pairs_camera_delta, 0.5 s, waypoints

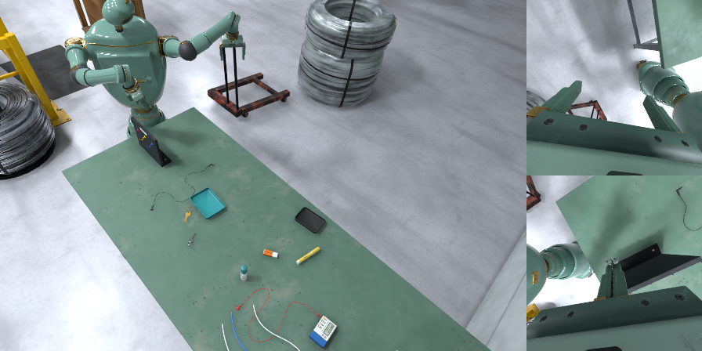R -568 -337 1624, 22 51 83, 48 69 -54, 1. L -171 -658 1858, -6 64 76, -98 9 -15, 110. Base. Camera 1305, 6 -64 -76

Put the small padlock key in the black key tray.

R: position x=+0 y=+0 z=+0 grip=-1 | L: position x=+0 y=+0 z=+0 | base forward=-52 left=+93 turn_left=-5.7
